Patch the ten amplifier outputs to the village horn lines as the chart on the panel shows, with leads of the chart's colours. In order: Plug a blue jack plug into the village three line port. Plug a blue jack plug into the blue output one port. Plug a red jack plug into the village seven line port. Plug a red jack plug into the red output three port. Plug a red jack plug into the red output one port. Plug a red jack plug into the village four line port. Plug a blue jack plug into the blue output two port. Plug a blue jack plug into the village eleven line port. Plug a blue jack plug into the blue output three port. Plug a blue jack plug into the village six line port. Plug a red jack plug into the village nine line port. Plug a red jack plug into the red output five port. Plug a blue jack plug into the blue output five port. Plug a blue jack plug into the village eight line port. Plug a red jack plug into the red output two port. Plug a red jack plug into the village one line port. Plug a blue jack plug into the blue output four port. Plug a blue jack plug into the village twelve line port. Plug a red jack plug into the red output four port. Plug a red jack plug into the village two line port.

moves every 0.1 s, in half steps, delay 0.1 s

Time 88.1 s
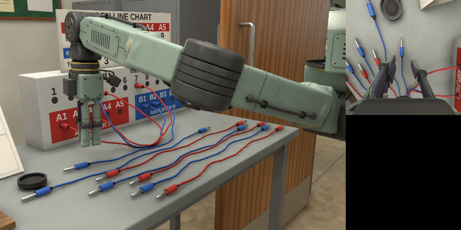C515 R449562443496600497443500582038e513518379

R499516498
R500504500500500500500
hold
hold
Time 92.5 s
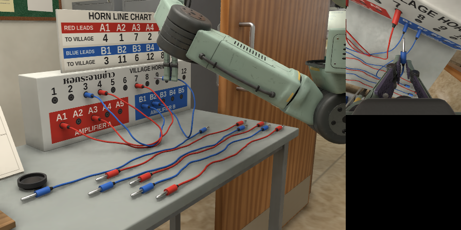C515 R502538528495600502535500594012e506503438

R557506594502532500500e523506590
R556506592502532500500e528508589
R553508587502530500500e529510583
R539516575502524500500e526514570
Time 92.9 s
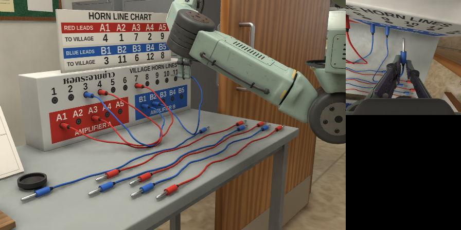C515 R514539547495600503556500583012e511504457

R521526557502516500500e517516549
R506528534502508500500
R496522516
R495512505500502500500
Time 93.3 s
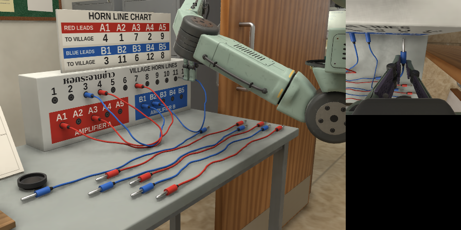C515 R518543558495600504564500577012e515507469

R498506501
R500500500500500500500
R500500500
hold
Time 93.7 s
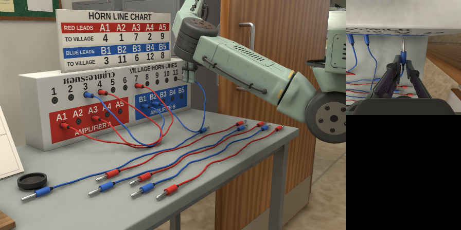C515 R517545558495600504565500576012e515509469

R492498506
R487496511
R484498515501500502500
R482500516505500505500
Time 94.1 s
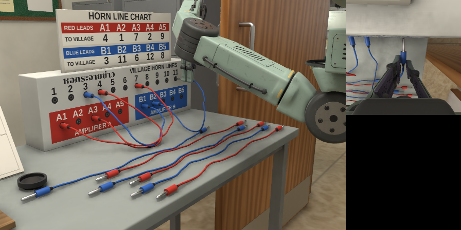C515 R515544560496600504564500577012e515509470

R479500520506500508500
R478500522505500505500
R474498524505500505500
R474498523
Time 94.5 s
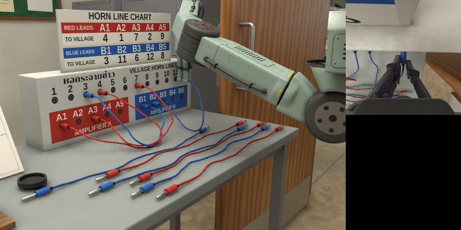C515 R512544563493600505564500577012e516509472

R479500520
hold
hold
hold
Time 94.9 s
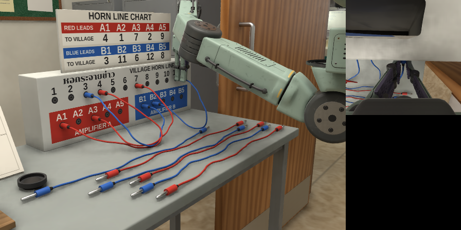C515 R510544564492600505564501577012e518510475

hold
hold
R497500505
R502500500505500503510
hold
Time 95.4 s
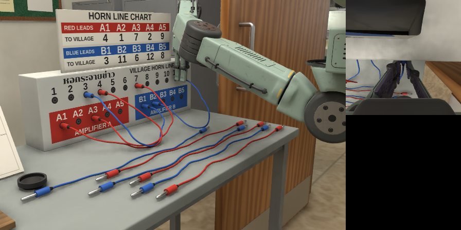C515 R510544564492600506564501577012e517510474

R502500499503502503500
Re498492491
R501496496
R509478490500502500500
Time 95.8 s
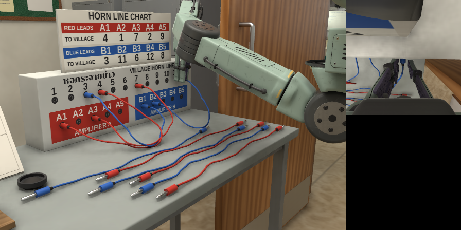C515 R510544564491599508565500576023e516509473

R518462478500506500500
R522466460500518500500
R521480447499530498516
R514492442497536497500e472494444
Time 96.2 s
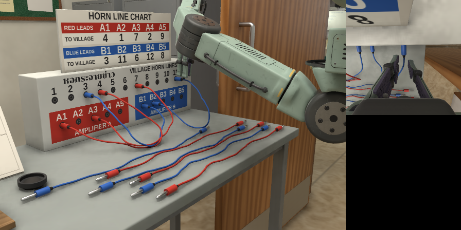C515 R513539560491599509569500572023e515506468

R512498441496540499500
R512500443498540500500
R509502445499540498500
R507502446497540497500
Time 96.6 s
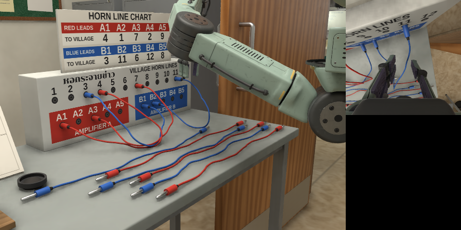C515 R516538548494599510586500552039e510506457

R506502448497540497500
R506502450496538499500e483510459
R504504450496538499500e486510457
R506504450496538499500e487512462
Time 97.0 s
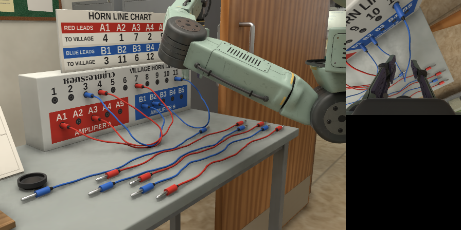C515 R518538537497599510597500526039e505509448

R504506450498540500500e485518461
R504508451498538500500
R504512450496538499500
R505516452496538499500e491508459
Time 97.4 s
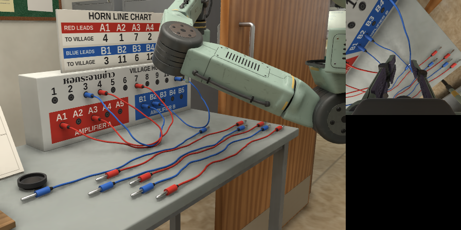C515 R519539528499600509600501501039e502512439

R506520450498540500500e496498450
R504524448498540500500e494506449
R504530450498538500500e492518457
R504538450496538501500e496510450
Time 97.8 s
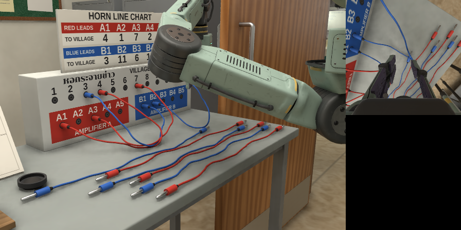C515 R520543517502600507596500471039e501514430

R507544452498536501500e498510450
R506548460498530500500e495520460
R503550470498522500500
R502540482498512500500
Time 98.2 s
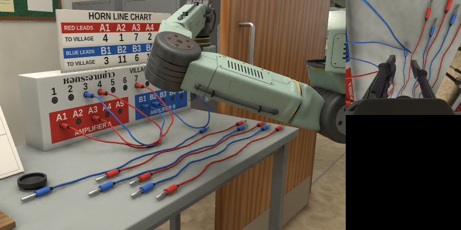C515 R521552507503600505585500447039e500518420

R502530492500506500500
R500516498
R500506500
hold
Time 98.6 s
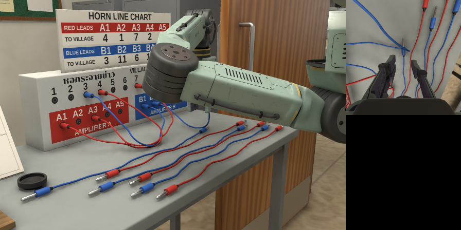C515 R522559505503600505582500442039e498522417

hold
hold
R500526500498496500483
R500552498498492500500
R500566498e496526493
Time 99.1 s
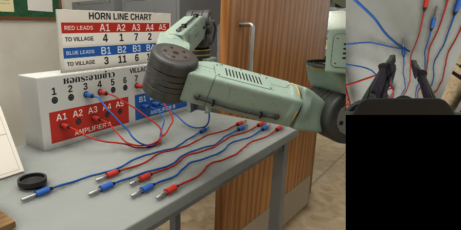C515 R521559505503600505582500443039e498523417

R500560500500496500500e496522491
R500554500
R501544502
R502526500
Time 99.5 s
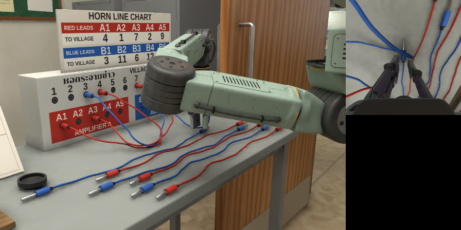C515 R522573504503600504584499446022e497528416

hold
R500500500
R500500500500500500478
hold
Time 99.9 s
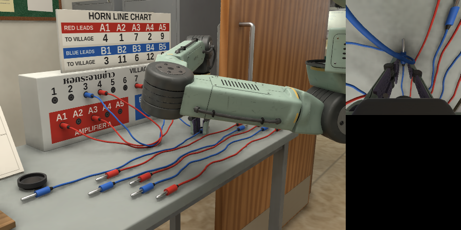C515 R522576505503600504584499446022e497530416

hold
hold
hold
hold
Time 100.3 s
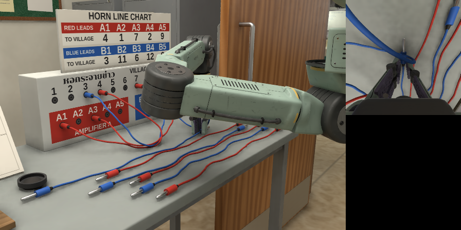C515 R522576505503600504584499446013e497530416

hold
hold
hold
hold
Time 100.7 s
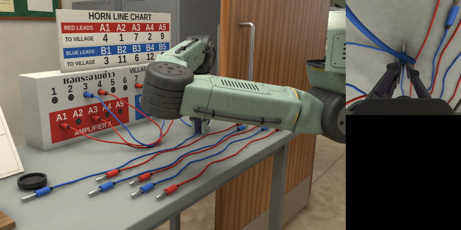C515 R522576505503600504584499446012e497530416

R488500483
R477496466
R470482454
R470464454e512486451
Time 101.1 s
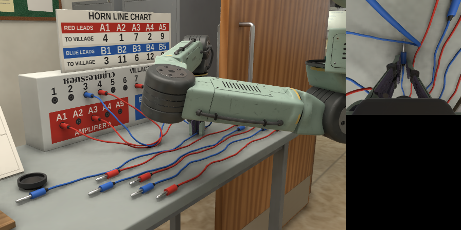C515 R519575500503600504584500446012e497531412

R477438466e515460464
R485414478e522424477
R493406488e523420489
R496410493e519438498
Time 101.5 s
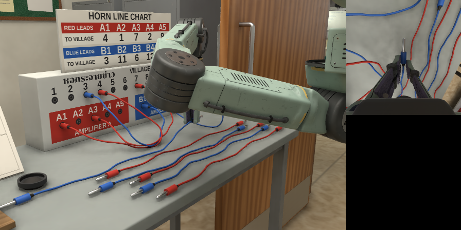C515 R515564494503600504584500446012e501523404

R496426493
R495440495
R497460495
R499476498
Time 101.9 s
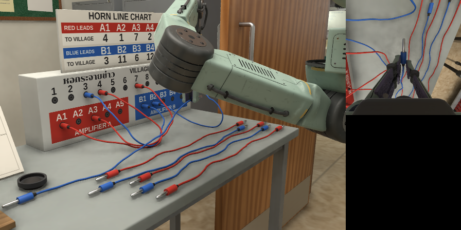C515 R514547492503600504584499446012e503514404

R498490500
hold
R500500500
hold
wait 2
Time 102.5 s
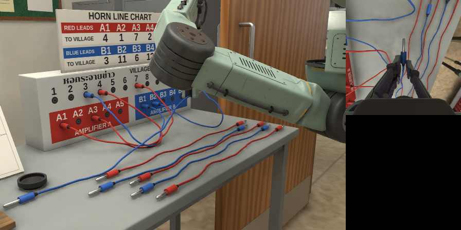C515 R514545492503600504584499446012e504513404

R500496510500490500500
R499494522500482500500
R497490536500472500500e506472526
R495490544500466502500e508464533
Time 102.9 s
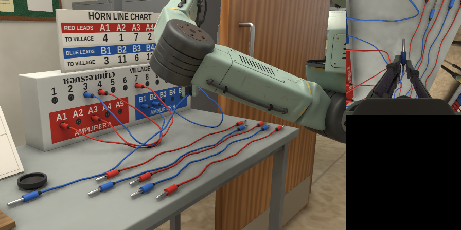C515 R514544495503600504588499453012e504511406

R495488548501462502500
R495490548502460500500
R495490548502460500500
R495490548500460500500e501488546
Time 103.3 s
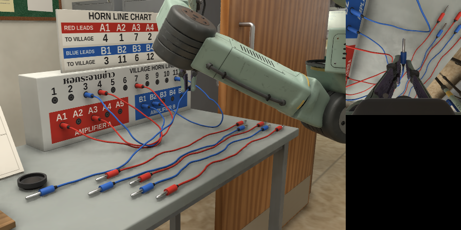C515 R512542505502600504598499479012e505505414

R495490548500462500500e496500550
R495492548500462500500e496502549
R495492548502462500500e498502549
R495492548501460502500e498506551
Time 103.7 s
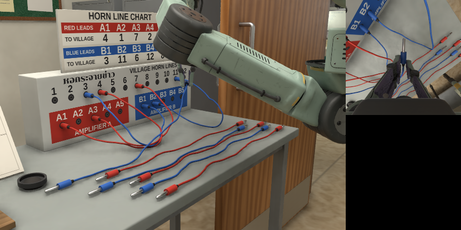C515 R511540513501600504600499503012e505504424

R495494548500460500500
R495496546500462500500
R495496546500462500500
R495496546501462502500
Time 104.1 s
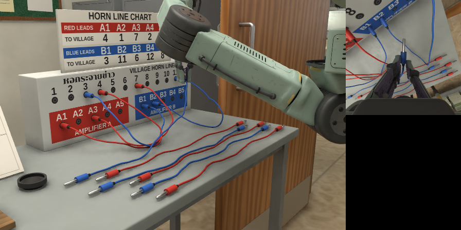C515 R510539524499600504594499534012e505504434

R495496548502462500500e509498547
R496498549502462500500e504510550
R495504548500462500500e506510551
R495508546500462500500
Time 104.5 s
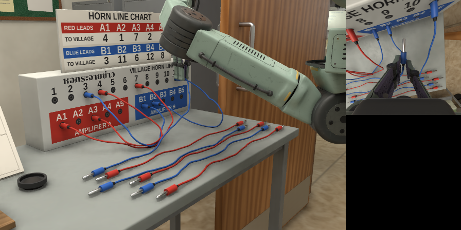C515 R509538534498600504581499558012e507503444

R494520544500464502500
R492538541501468502500
R493564529502482500500
R492580515502494500500e483536502
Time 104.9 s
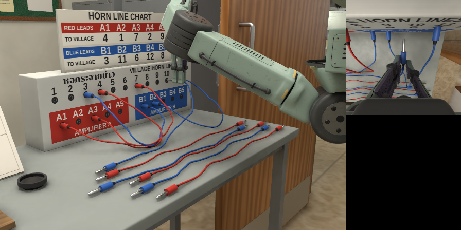C515 R507544543496600503565500576012e509505453

R492580506e483532494
R495570505e486528497
R497550503e490522498
R498534501e492518498
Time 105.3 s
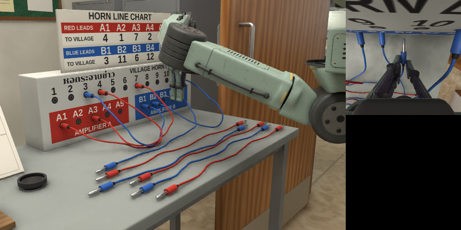C515 R506560545496600503564500577012e506512453

Re496508499
R500504500
hold
hold
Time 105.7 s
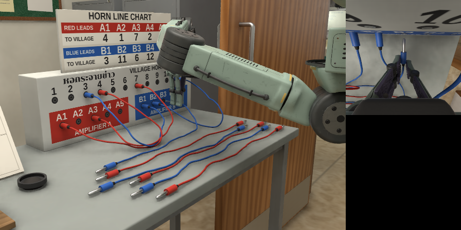C515 R506562545496600503564500577012e505514453

R492500506498498500500
R487500513
R484500515503498503500
R487500511508500510500
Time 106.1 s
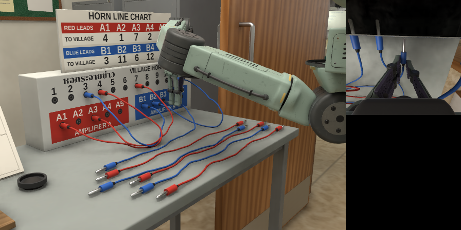C515 R504563546497600502564500577012e505514455

R489500510514500518500
R491500510518500521500
R489498512517500516500e491506479
R481496518512500511500e493516494
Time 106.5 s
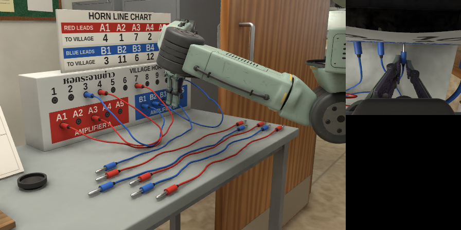C515 R502563548486598511563501577012e505514452

R476498523508500508500
R474500524
R476500523
R487500513503502503500
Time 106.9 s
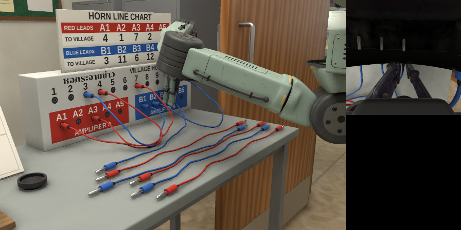C515 R499563551482597514563500578013e504516453

hold
hold
R497500505
R502500500503500503510
hold
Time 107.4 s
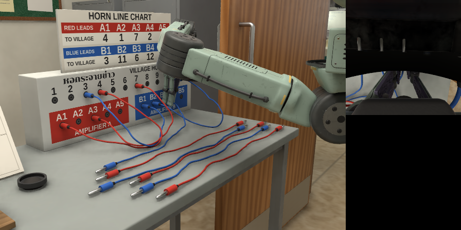C515 R499563551482597514563501577012e504516453

R502502499
hold
R500496498
R503474497
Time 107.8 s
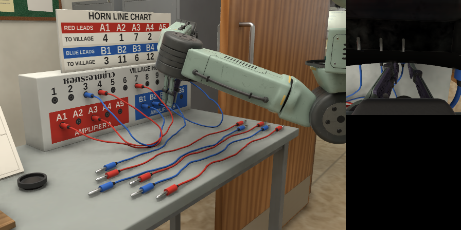C515 R499563551481597515563500577023e504516452

R505446495
R508422492e513462497
R510412486e518452494
R504420466500490498500
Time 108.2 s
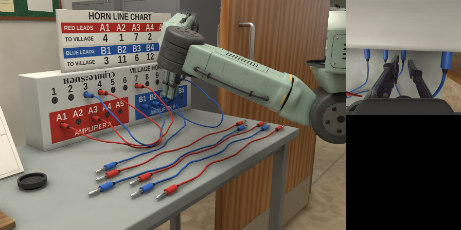C515 R500554550481597515563500577023e505512452

R495434443499480498516
R484458422497470497500
R477478408497462495500
R472492403497460495500e494484424
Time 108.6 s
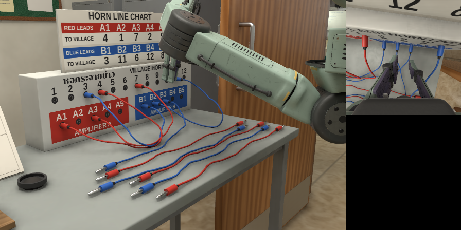C515 R499540539480597513553500585029e507504445

R469496400497458495500e498484421
R471496407497460495500e501488426
R470498404498458493500e501494426
R467500406498460493500e503494429
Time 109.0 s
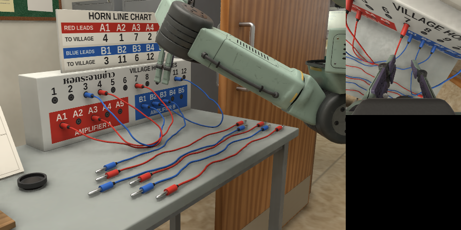C515 R494538522480598507531500595039e506502429

R465502405498458493500e507496428
R465502407499460496500e509498430
R466502411499460496500e510502432
R464504409499458494500e512502433
